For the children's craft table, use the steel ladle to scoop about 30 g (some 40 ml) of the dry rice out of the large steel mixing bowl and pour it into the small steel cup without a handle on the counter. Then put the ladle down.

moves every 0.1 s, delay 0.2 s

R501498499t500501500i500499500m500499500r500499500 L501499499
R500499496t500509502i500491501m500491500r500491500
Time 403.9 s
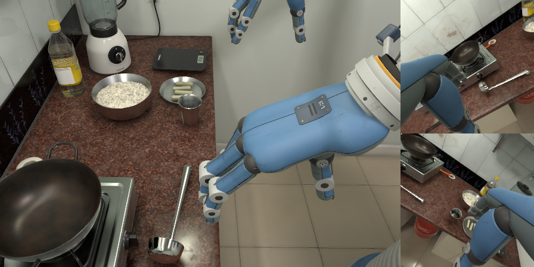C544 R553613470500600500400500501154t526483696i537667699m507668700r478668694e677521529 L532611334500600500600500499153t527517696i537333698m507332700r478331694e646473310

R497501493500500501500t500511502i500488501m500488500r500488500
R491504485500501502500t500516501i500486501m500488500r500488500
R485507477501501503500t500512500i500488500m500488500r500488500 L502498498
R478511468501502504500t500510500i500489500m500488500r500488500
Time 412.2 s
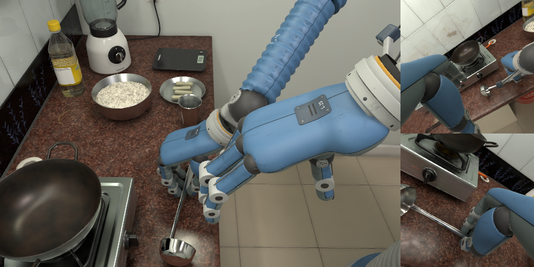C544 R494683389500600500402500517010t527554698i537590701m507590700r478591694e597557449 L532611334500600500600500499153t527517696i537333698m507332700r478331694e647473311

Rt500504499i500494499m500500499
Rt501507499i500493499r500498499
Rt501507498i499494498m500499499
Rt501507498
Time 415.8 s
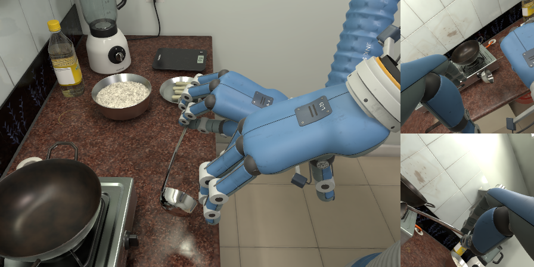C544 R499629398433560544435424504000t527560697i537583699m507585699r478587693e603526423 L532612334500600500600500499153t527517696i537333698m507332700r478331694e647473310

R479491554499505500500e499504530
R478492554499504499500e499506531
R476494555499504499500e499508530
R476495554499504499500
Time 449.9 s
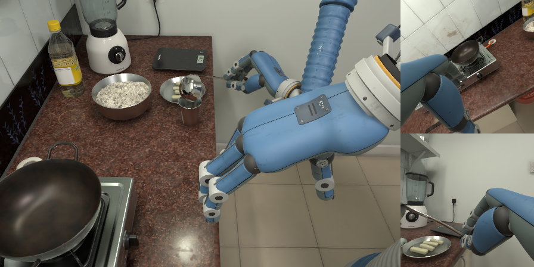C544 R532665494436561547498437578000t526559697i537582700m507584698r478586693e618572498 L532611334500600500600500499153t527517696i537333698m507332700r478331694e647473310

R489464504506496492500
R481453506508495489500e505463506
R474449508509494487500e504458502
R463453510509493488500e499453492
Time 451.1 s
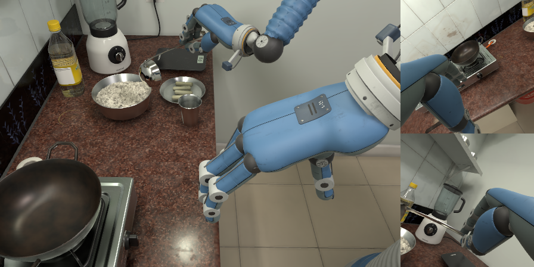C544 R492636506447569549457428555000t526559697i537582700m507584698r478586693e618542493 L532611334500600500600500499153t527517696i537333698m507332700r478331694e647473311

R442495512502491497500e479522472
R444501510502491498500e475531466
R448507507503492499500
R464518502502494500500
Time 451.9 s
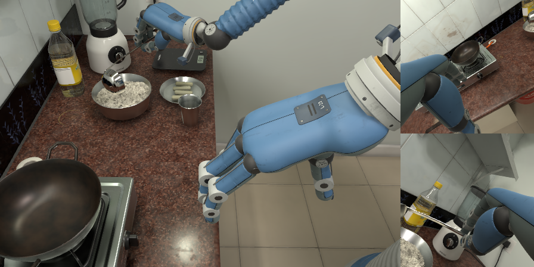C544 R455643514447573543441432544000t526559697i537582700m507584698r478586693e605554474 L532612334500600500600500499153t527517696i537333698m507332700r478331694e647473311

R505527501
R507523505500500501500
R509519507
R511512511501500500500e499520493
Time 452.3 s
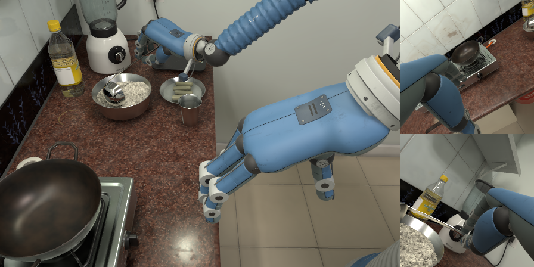C544 R455655513446572543442431542000t526559697i537583700m507584699r478585692e603564469 L532611334500600500600500499153t527517696i537333698m507332700r478331694e647473310

R514508514e499514496
R514502516501500499500e500509500
R515499517
R515495518501501499500
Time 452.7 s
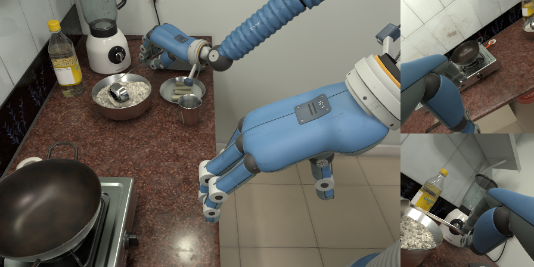C544 R458660517445571543442430542000t526560697i537584700m507584699r478585692e603568469 L532611334500600500600500499153t527517696i537333698m507332700r478331694e647472310

R515493517
R514489516
R511485513500500499500
R509482510
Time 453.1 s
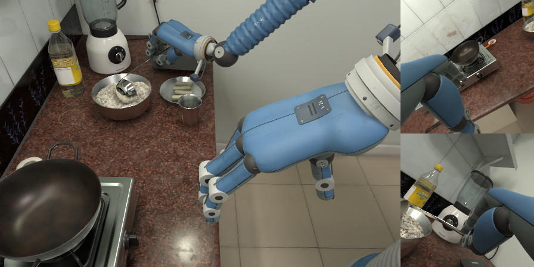C544 R463660525446571545441430541000t526560697i537583700m507584699r478585692e604564474 L532611334500600500600500499153t527517696i537333698m507332700r478331694e647473310

R507480507
R505480503
R503479500
R501480498
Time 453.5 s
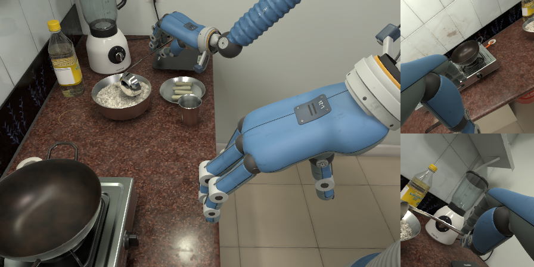C544 R466655529446572545441430541000t526560697i537583700m507584699r478585692e606558478 L532611334500600500600500499153t527517696i537333698m507332700r478331694e647473310

R500480497501500500500
R499481495501501499500
R499479493503501499500
R497470487508503496500
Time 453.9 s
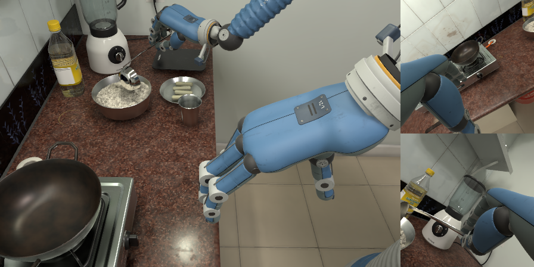C544 R466648528447571545440430540000t526560697i537583700m507584699r478585692e607552478 L532611334500600500600500499153t527517696i537333698m507332700r478331694e647473310

R496463480513505493500
R494458474517506492500
R494459471519507491500
R493463470519507491500
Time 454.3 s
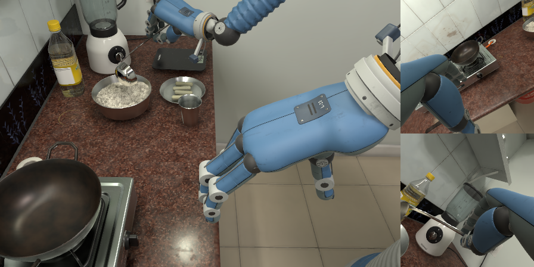C544 R464637524453568555438429534000t526560697i537583700m507584699r478585692e606546473 L532611334500600500600500499153t527517696i537333698m507332700r478331694e647473310

R491465470519507491500
R490467469519507491500
R489468468519506491500
R489470466519506492500
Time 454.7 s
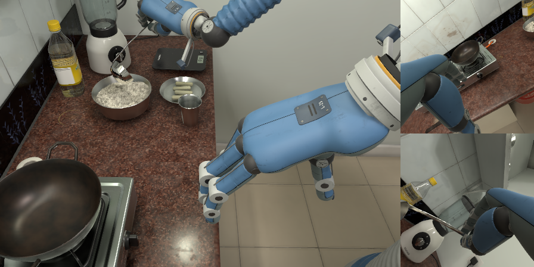C544 R462625516464559572433430524000t526560697i537583700m507584699r478585692e601543457 L532612334500600500600500499153t527517696i537333698m507332700r478331694e647473310

R489472465519506492500
R490477467517505493500
R492481472514504495500
R495486480510502497500
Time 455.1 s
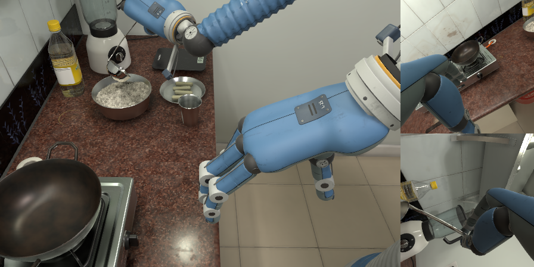C544 R457612504480541589425435513000t526560697i537583700m507584699r478585692e597551442 L532611334500600500600500499153t527517696i537333698m507332700r478331694e647473311

R498491487507500499500
R502494494504499500500
hold
R504496498
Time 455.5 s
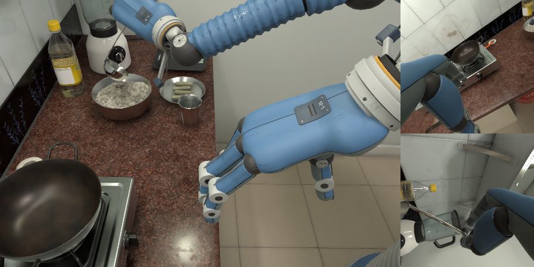C544 R454608498486531594422438509000t526560697i537583700m507584699r478585692e596563434 L532612334500600500600500499153t527517696i537333698m507332700r478331694e647473311

hold
hold
hold
Rt502521492i500486494m500494496
hold
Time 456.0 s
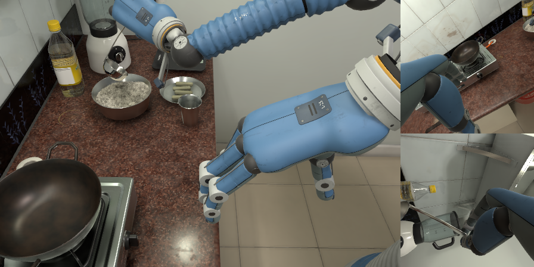C544 R454608498485530594422438507000t526560697i537583700m507584699r478585692e596563434 L532611334500600500600500499153t527517696i537333698m507332700r478331694e647473311

hold
hold
hold
hold
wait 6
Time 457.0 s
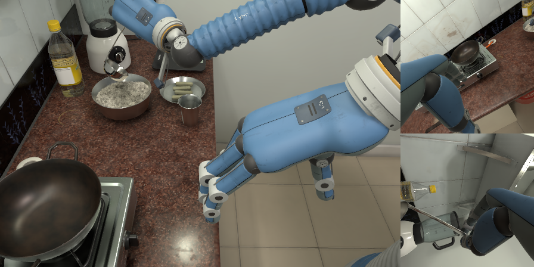C544 R454608498484530594422438507000t527560697i538583700m507584698r478585692e596563434 L532611334500600500600500499153t527517696i537333698m507332700r478331694e647473311

hold
R505498500499499501500
R506499502497498502500
R506502505494497504500
R506505508491495505500e501494516
R506509511487493507500
R506512514485492508500
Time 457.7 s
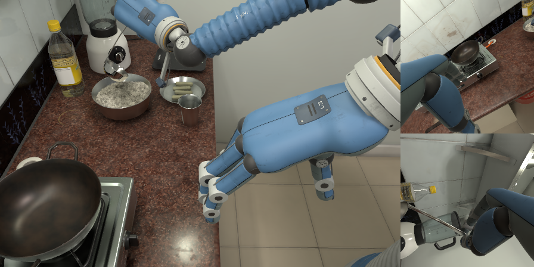C544 R454609499481533593423436507000t527560697i538583699m507584698r478585692e596559435 L532612334500600500600500499153t527517696i537333698m507332700r478331694e647473311

R505516515483492509500
R504519514482492509500
R502521513482492509500
R501524512482492509500
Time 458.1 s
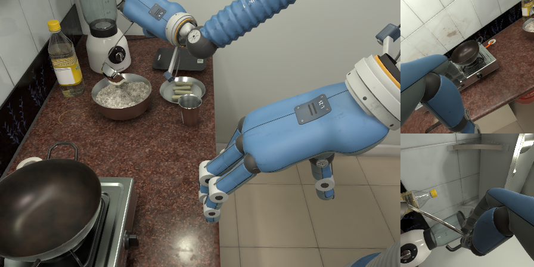C544 R455614502470543585428431510000t527560697i538583699m507584698r478585692e597548444 L532611334500600500600500499153t527517696i537333698m507332700r478331694e647472311

R500528511482493508500
R500533511481494508500
R500541510481496506500e502537523
R501546510482498504500
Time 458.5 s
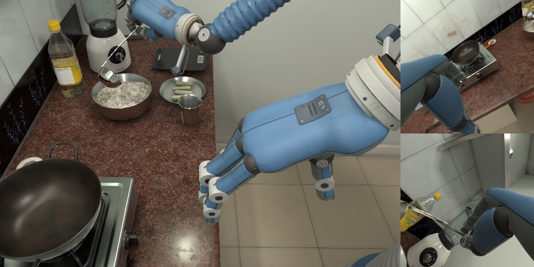C544 R454626507454558567436426520000t527560697i538583699m507584698r478585692e599547453 L532611334500600500600500499153t527517696i537333698m507332700r478331694e647472311

R503547508485499502500
R504541506489500502500
R505533504493500502500
R507527504
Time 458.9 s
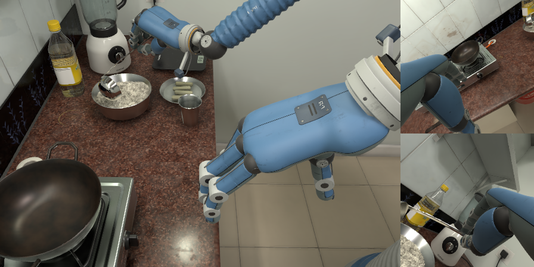C544 R453641510449568552439428533000t527560697i538583699m507584698r478585692e600557461 L532612334500600500600500499153t527517696i537333698m507332700r478331694e647473311

R508521506
R510516508501500500500
R511511511
R513508512503500499500
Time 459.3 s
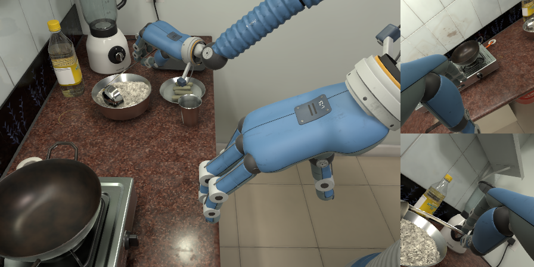C544 R454656512447571546440430539000t527560697i538583700m507584698r478585692e600566462 L532611334500600500600500499153t527517696i537333698m507332700r478331694e647473311

R514502514504500499500
R515497514505500500500
R515493515505500500500
R515493515505500500500
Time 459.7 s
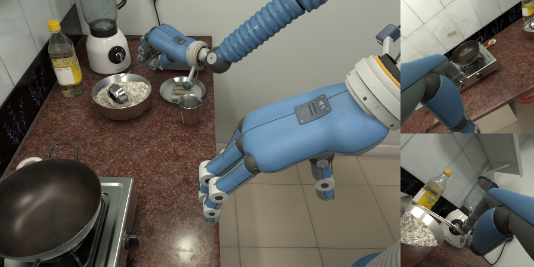C544 R457660516448571548440430538000t527560697i538584700m507584698r478584692e601568464 L532611334500600500600500499153t527517696i537333698m507332700r478331694e647473310

R514490516504500499500
R512487514
R510483512
R509481509
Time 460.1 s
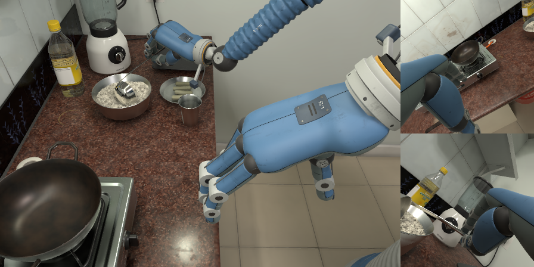C544 R463658523447567552440427532000t527560697i538584700m507584698r478584692e602564467 L532611334500600500600500499153t527517696i537333698m507332700r478331694e647473310

R507478506501500500500
R505477503
R502477500
R500477498
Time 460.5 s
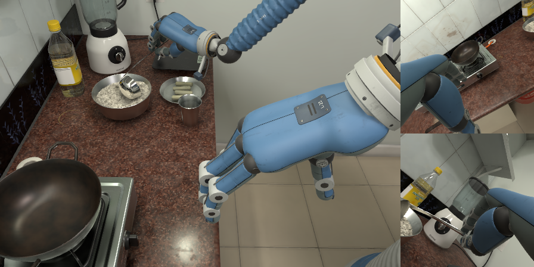C544 R465652527447566553439427531000t527560697i538583700m507584698r478584692e603557471 L532611334500600500600500499153t527517696i537333698m507332700r478331694e647473310

R500478496
R500479495501501500500t501521493m501494498
R498475491504502499500
R497471486507503497500
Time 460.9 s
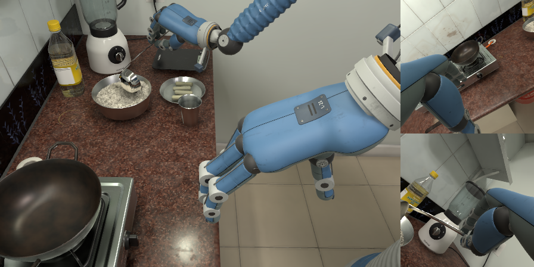C544 R465645527447566553439427531000t527560697i538583700m507584698r478585692e604551471 L532612334500600500600500499153t527517696i537333698m507332700r478331694e647473310

R495464479511505494500e492495475
R494461474515507492500
R493461470517508491500
R491463468518508491500
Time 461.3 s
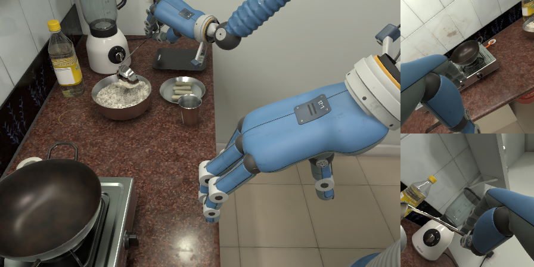C544 R464636523451563560437427526000t527560697i538583699m507584698r478585692e603545466 L532611334500600500600500499153t527517696i537333698m507332700r478331694e647473310

R490466467518508491500
R489468467518508492500
R489470466517508492500
R488472466517507492500
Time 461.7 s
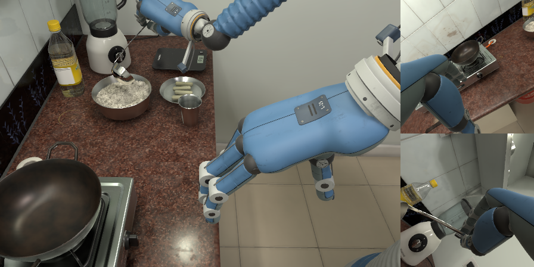C544 R461622514466553578431430517000t527560697i538583699m507584698r478585692e600544452 L532612334500600500600500499153t527517696i537333698m507332700r478331694e647472311

R490476468515506493500
R492480473513505494500
R496486480510503497500
R499490487507501499500
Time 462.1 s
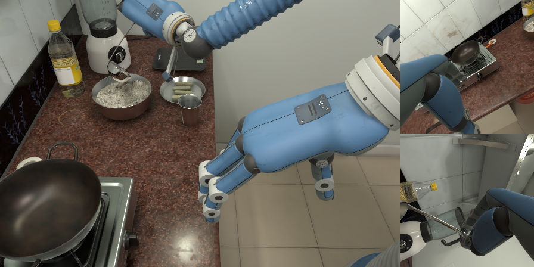C544 R457612504479540589425435511000t527560697i538583699m507584698r478585692e596553438 L532611334500600500600500499153t527517696i537333698m507332700r478331694e647472311

R502494494504500500500
Rr501497499
R504498499
hold
